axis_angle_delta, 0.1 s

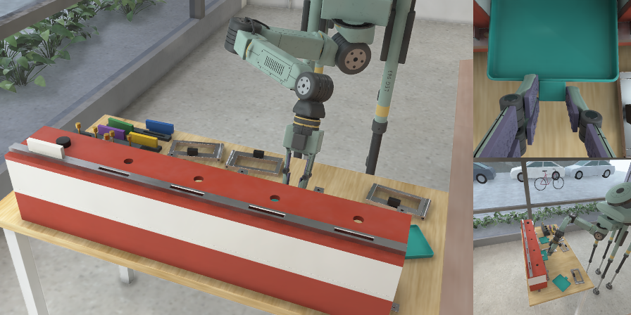R 788 -40 894, 41 -3 -91, -10 -99 -1, 28. Base. Camera 1817 121 1679, -79 -24 -56, -30 95 2

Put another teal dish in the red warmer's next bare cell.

position: 3.8 -0.7 -0.1; rotation: -0.03 -0.18 0.98 2.8; gripper: 1.8
base: 0.0 0.0 0.0
